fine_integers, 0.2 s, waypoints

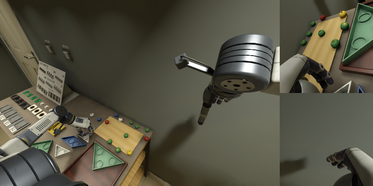R 469 5 467, 0 0 -100, 100 -9 0, 96, tips 15 -12 123, 21 106 124, 4 106 125, -13 107 122, -28 104 102. L 341 568 53, 0 -2 -100, -66 75 -1, 16, tips 15 -31 124, 24 -62 126, 7 -62 126, -10 -40 66, -22 -39 59. Base. Camera 124 45 750, 67 40 -62, 51 -86 0
46922,510,46713,-23154,-21217,22,9600,1494,-1203,12306,2111,10564,12424,395,10632,12533,-1255,10668,12163,-2815,10435,10223,34074,56801,5307,11141,-29292,289,1566,1520,-3138,12437,2387,-6203,12575,663,-6206,12559,-966,-4021,6597,-2158,-3943,5941,0,0,0

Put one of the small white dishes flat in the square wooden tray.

46885,480,46728,-23149,-21214,18,9600,1492,-1200,12307,2112,10562,12425,393,10631,12533,-1256,10666,12164,-2816,10434,10224,34510,57351,4923,11641,-29116,12,1572,1472,-3119,12437,2443,-6260,12571,664,-6199,12554,-972,-4026,6553,-2142,-3953,5944,-12,0,-1
